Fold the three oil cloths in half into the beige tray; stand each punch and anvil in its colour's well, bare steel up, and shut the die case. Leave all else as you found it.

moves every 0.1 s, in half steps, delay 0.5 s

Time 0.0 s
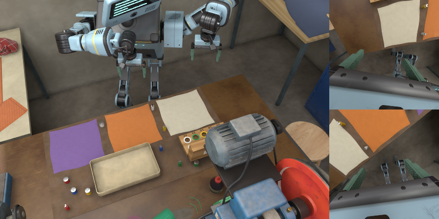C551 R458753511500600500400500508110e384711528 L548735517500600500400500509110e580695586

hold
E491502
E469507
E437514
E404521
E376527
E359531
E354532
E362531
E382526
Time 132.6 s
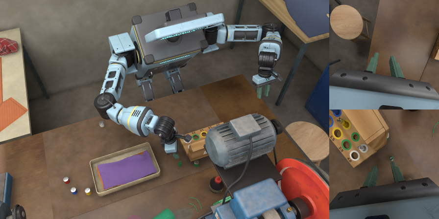C551 R511789418526597501499501400038e433749460 L626782497510596475406500465032e646745582

hold
hold
hold
R500506500500500500492
R499512502
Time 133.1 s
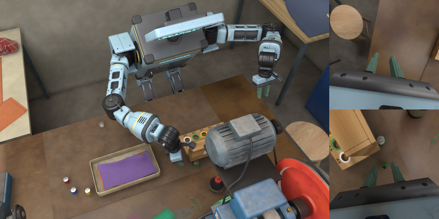C551 R515794413525597503510500401038e442750459 L626782497510596475406500465032e646744582

R499520502
R499524502
R499524502
R497522501
R497518501
R500514500
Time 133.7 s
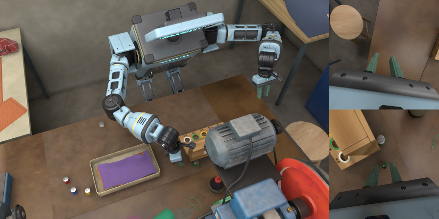C551 R515795413526597503510500401030e441751459 L626782497510596475406500465032e646744582

hold
hold
hold
R500500500500500500470
hold
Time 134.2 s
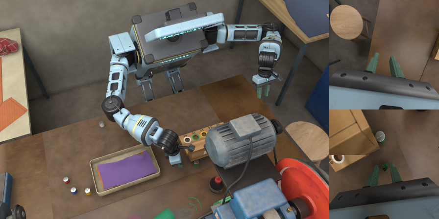C551 R514801413526597503510500401030e440754459 L626782497510596475406500465032e646744582

hold
hold
hold
R500500500
hold
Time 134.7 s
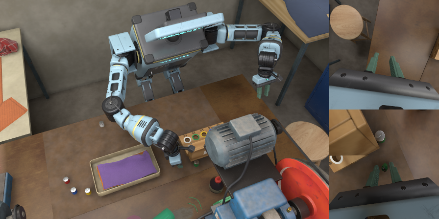C551 R514802413526597503510500401016e441754459 L626782497510596475406500465032e646744582

hold
R499480497
R496458499500502500500
R488438508500510500500
R480434518500518500500e465466502
R480448524500524500500
R485474528500528500500
R489490530500530500500
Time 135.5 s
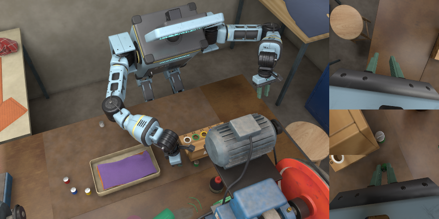C551 R514798413526597503510500400015e441752459 L626782497510596475406500465032e646744582

R489492528500530500500
R490492531500530500500
R490492531502530501500
R491492529502532501500
R495494526500532500500
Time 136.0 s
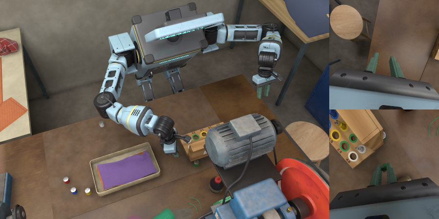C551 R510787419526597496487500401015e431747460 L626782497510596475406500465032e646745582

R506496524500530500500e497488501
R517498522500530500500
R522498521500530500500
R522500521500530500500
R520498520500530500500
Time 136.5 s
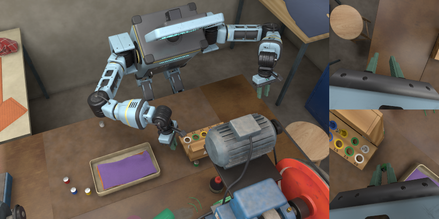C551 R508785427524597490462500408015e426747461 L626782497510596475406500465032e646745582

R520498520500532500500
R522500521500532500500
R521500519500530500500
R521498519502530501500
R524498520500530500500e529490496
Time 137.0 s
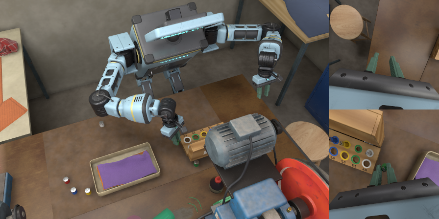C551 R513785433520597483435500424015e429745461 L626782497510596475406500465032e646744582

R542502520500530500500e546488496 Le500496500
R558504518500530500500
R569508511500528500500 L500498500499500502500
R570518503500522500500 L500502500
R559528490
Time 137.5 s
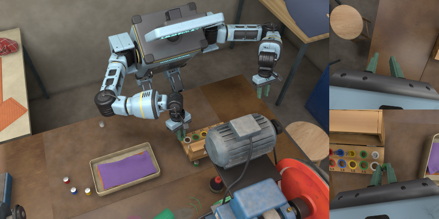C551 R518784437515597479418500443015e434744460 L626782497510596475406500465032e646744582

R545536483
R527538485
R516532491
R506518496
hold
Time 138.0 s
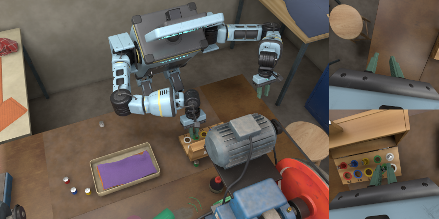C551 R534787440509597476407500464015e451743459 L626782497509596475406500465032e646744582

hold
R499498502500502500500
hold
R502500501
hold
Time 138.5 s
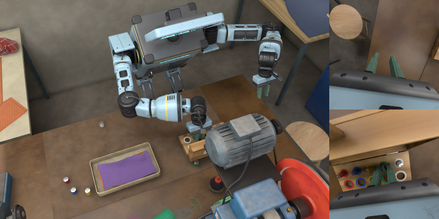C551 R539795437509597476407500464015e458747460 L626782497509596475406500465032e646744582

R500500500
hold
R502500501
R502504501
R502506501
R502506501
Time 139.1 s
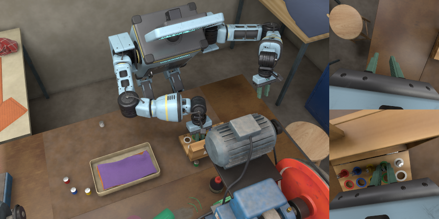C551 R539795437509597476406500465015e459747460 L626782497509596475406500465032e646744582

R502504501
R500504500
R500506500
R500506500
hold
hold
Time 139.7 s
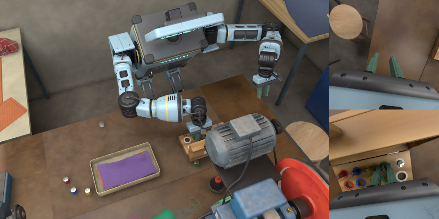C551 R540796438509597476406500465015e459748460 L626782497509596475406500465032e646744582

hold
R500502500e498494499
R500506500
R500506500
R500506500
R500506500
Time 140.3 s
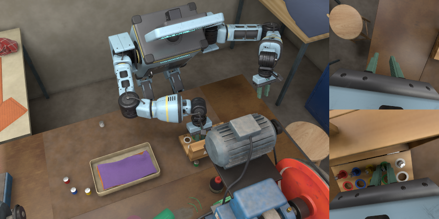C551 R540797437509597476406500465015e459749460 L626782497509596475406500465032e646744582

R500506500
hold
hold
hold
R500502500500500500517
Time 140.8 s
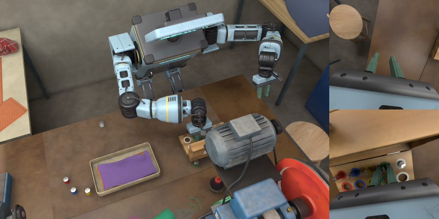C551 R540799437509597476406500465015e459749460 L626782497509596475406500465032e646744582

hold
R500502500
hold
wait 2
R496478505500500500514
R488456508
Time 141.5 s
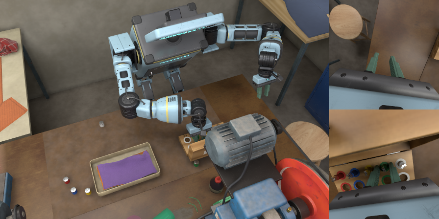C551 R540799437509597476406500465032e459749460 L626782497509596475406500465032e646744582

R468444511
R445448509500502500500
R422464496500504500500e427480496
R407486486502504501500e413490499
R400496481502504501500e407498503
R400498481502506501500e409502508
